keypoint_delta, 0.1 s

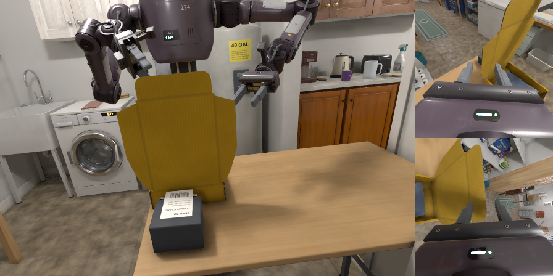R -149 44 594, 54 52 -66, 5 -80 -60, 52. L 94 141 651, -57 42 -70, -77 1 63, 51. Base. Camera 436, -3 35 94, 100 8 0

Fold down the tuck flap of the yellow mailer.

R509504487499505508499509503 L500499501500501500500501500 B500500500
